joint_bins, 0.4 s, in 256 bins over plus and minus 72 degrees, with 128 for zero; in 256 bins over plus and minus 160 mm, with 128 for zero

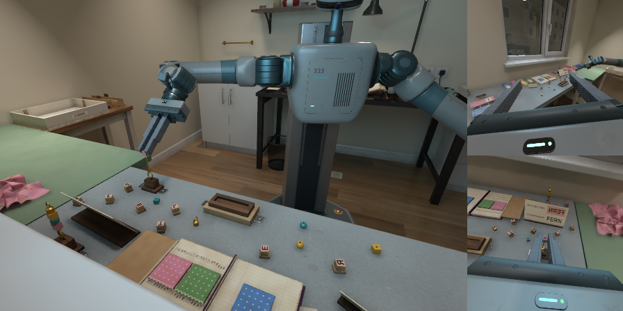R joints 96 106 -94 135 46 -61 -119, 488 -598 913, 74 -28 -61, -35 -94 0, 13. L joints 30 46 17 116 -66 74 -12, 541 299 1092, 42 -91 -7, -88 -42 22, 128. Torso joints 554. Base. Camera 1091 -286 1192, -89 -9 -44, -9 100 -3

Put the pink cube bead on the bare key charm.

127 128 126 128 125 130 130 17 128 128 128 128 128 128 128 255 128 128 128 128
